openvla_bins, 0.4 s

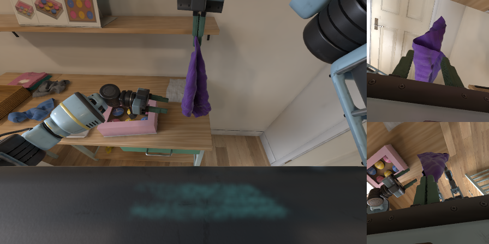R 43 -246 373, -1 61 79, 97 20 -14, 2. L -78 -71 522, 97 15 20, -1 -78 62, 55. Base. Head 0 52. Camera 574, 0 -62 -79

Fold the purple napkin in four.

126 127 129 128 102 95 11 133 129 128 128 128 128 128 128 128 128 128 128
